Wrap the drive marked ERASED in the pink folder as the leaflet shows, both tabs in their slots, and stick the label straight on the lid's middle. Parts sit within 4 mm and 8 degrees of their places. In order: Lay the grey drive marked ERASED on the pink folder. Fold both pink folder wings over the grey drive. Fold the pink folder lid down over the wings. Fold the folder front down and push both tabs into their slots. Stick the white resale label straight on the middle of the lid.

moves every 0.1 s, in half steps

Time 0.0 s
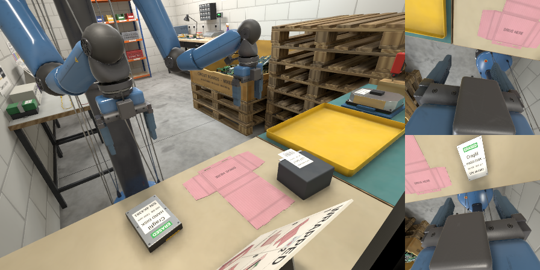C530 R453568359500600500416500447094e391533404 L539575432500600500415500447094e474539471

hold
B501500501
B505500502
B511499505
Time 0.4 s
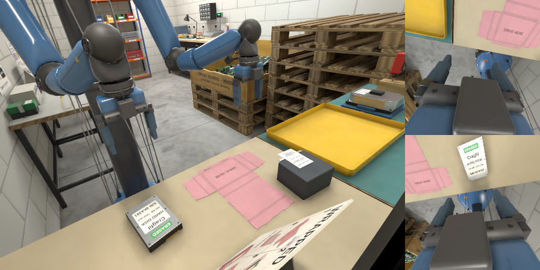C530 R454567358500600500416500446094e392533403 L540575432500600500416500446094e474539471

B516499507
B521499509
B525499511
B528499513
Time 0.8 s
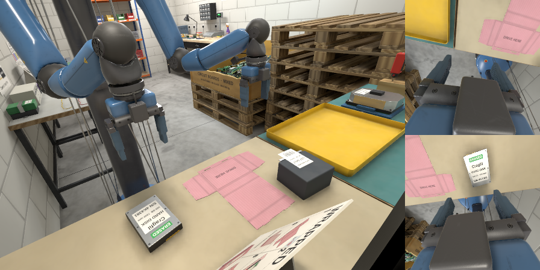C530 R463568351500600500417500444094e398533396 L546575428500600500417500444094e478539466

B530499514
B532498514
B533498514
B533499515
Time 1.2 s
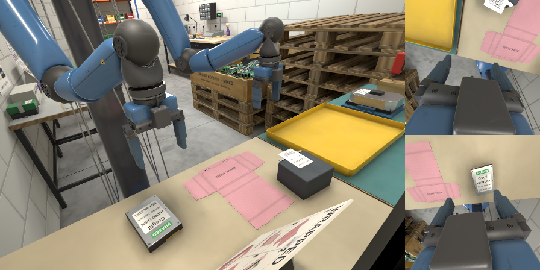C530 R475568342500600500420500440094e409533384 L556575422500600500420500440094e486539457

B532499515
B530498514
B528498512
B525499511
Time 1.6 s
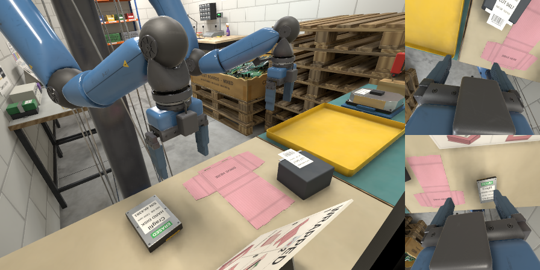C530 R488568334500600500423500437094e419533373 L565575417500600500422500437094e493539450

B521499509
B516499508
B511500505
B506500503
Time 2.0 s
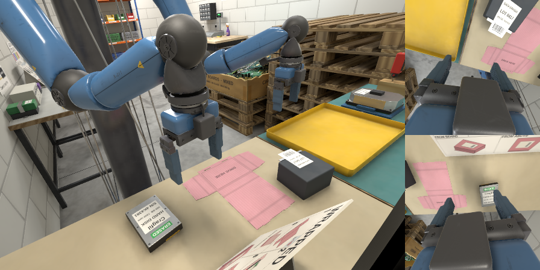C530 R494568331500600500424500435094e426533367 L569575415500600500424500435094e498539446

L497498504
hold
hold
R498498501
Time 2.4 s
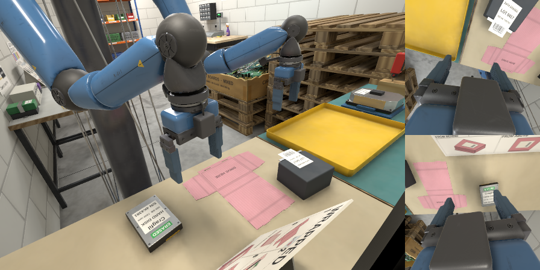C530 R494568331500600500424500435094e426533367 L569575416500600500424500435094e498539446

hold
hold
hold
hold
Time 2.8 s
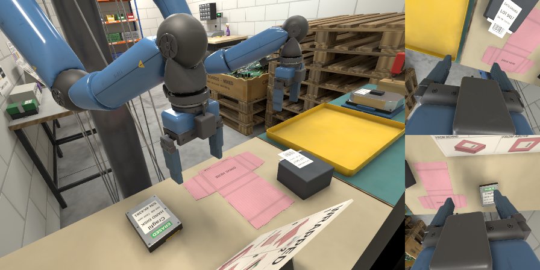C530 R494568331500600500424500435094e426533367 L569575416500600500424500435094e498539445

hold
hold
R500508500e500508500 L500508500e500508500
R500524500e500524500 L500524500e500524500
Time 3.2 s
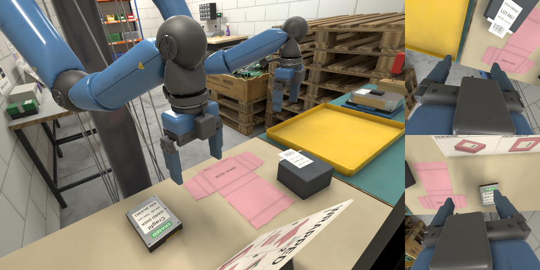C530 R494569331500600500424500435094e426533367 L569577416500600500424500435094e498539445

R500540500e500538500 L500540500e500538500
R500548500e498544501 L500548500e498542501
R500550500e498542501 L500550500e498542501
R500542500e500540500 L500542500e498540501
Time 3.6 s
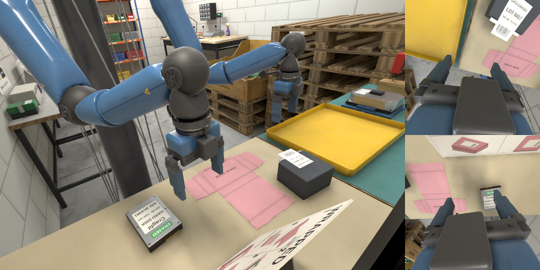C530 R494580331500600500424500435094e426542367 L569587416500600500424500435094e498548446

R498534501e500540500 L498534501e500540500
R498522501e504536498 L498522501e504536498
L500508500
hold
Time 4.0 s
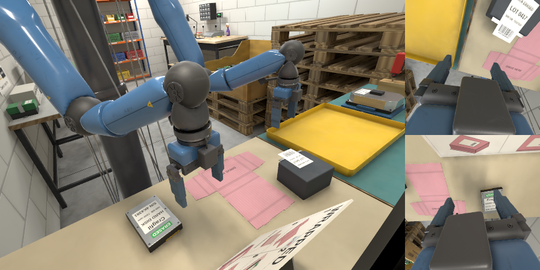C530 R494584331500600500424500435094e426549367 L569591416500600500424500435094e498555445

hold
hold
hold
R495504503500504500481 L491502491500504500481
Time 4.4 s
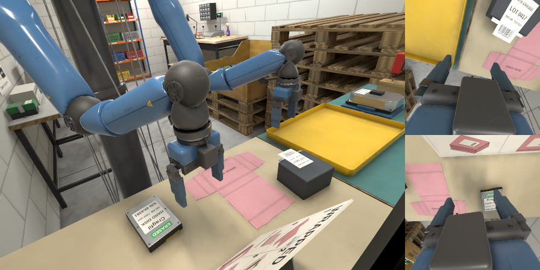C530 R493584331500600500424500435094e426549367 L569591416500600500424500435094e498555445

R488508507500510500462 L478506480500510500462
R478512514499520498500 L458510461501520502500
R466518521499528498460 L438514445501528502460
R457524526501534497462 L423518431499534503500
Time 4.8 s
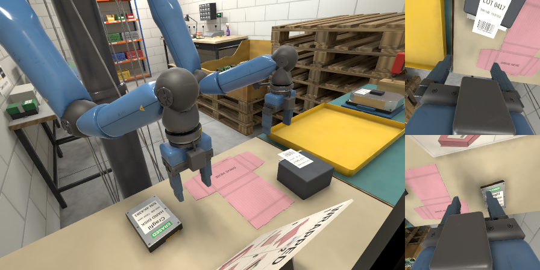C530 R488587335501600499414500449054e421552370 L558594406499600501414500449094e493556444

R452528529501538497460 L415520424499538503500
R452528529501542497472 L413520420499542503500
R452528529499542498467 L412522419499542503500
R452528529499540498500 L412522419497540504460
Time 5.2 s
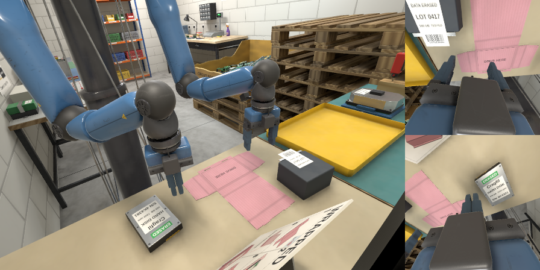C530 R477594341503600499402502478000e409557376 L539599388498600502402499479070e485558442

R453530531501540497500 L413522420498540505460
R453530531501542497500 L413522420500542504460
R452528529499542498500 L412522419499542503460
R450528530499540498500 L412522419499540503466
